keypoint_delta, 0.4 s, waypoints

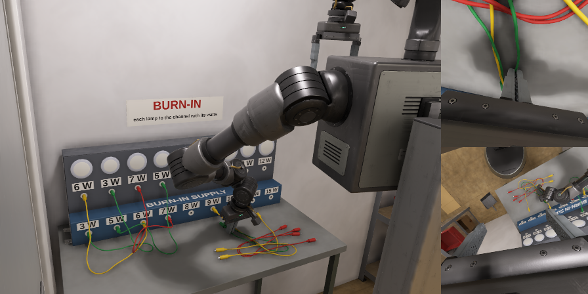R 331 78 1016, 0 100 0, -97 0 -23, 110. L 71 698 1114, -19 94 29, -84 0 -54, 2. Base. Camera 712, 2 32 95, 100 -5 0

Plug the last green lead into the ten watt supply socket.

R500500501 L477491481505497512498496506 B500500500
